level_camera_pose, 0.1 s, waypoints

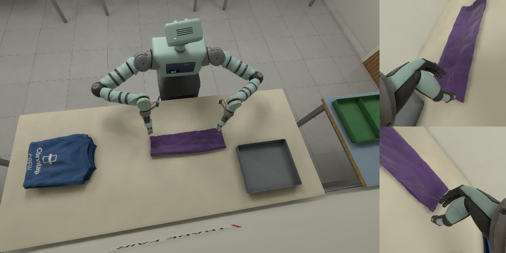R -178 1120 468, 0 100 0, 16 0 -99, 34, tips 13 16 105, 18 63 105, 4 63 105. L 265 1130 496, -2 100 -2, 45 3 89, 49, tips 13 -8 105, 18 -70 105, 3 -70 105. Base. Camera 1202, 6 92 40, 100 -6 0
R456780367500600500516500401034t500500500i500500500m500500500 L566783374498600498545503589049t500500500i500500500m500500500 B500500500

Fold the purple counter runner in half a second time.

R455780367500600500516500401034t499501500 L566784371498600498562503578050 B500499500
